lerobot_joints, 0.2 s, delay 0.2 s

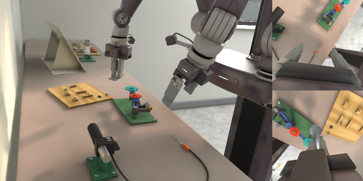R joints 6 15 39 95 0 30 -55, 421 -229 120, 1 0 -100, 75 -66 1, 15. L joints 8 -1 39 115 48 36 67, 350 132 171, 8 -42 -90, -90 -43 13, 94. Torso joints 753. Base. Camera 718 709 419, -36 -87 -34, -93 35 7
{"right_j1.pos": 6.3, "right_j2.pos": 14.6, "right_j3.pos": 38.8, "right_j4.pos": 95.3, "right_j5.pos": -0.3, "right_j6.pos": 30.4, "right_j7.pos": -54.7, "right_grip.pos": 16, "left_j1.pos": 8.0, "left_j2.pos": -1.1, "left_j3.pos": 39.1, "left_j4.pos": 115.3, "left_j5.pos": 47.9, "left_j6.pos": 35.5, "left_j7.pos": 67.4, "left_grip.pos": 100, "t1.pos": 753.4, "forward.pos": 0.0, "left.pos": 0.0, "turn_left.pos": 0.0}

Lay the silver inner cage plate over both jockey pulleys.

{"right_j1.pos": -1.1, "right_j2.pos": 9.9, "right_j3.pos": 43.0, "right_j4.pos": 102.7, "right_j5.pos": 0.0, "right_j6.pos": 23.8, "right_j7.pos": -77.9, "right_grip.pos": 0, "left_j1.pos": 8.0, "left_j2.pos": -1.1, "left_j3.pos": 39.1, "left_j4.pos": 115.3, "left_j5.pos": 47.9, "left_j6.pos": 35.5, "left_j7.pos": 67.3, "left_grip.pos": 100, "t1.pos": 753.4, "forward.pos": 0.2, "left.pos": 0.0, "turn_left.pos": 0.0}
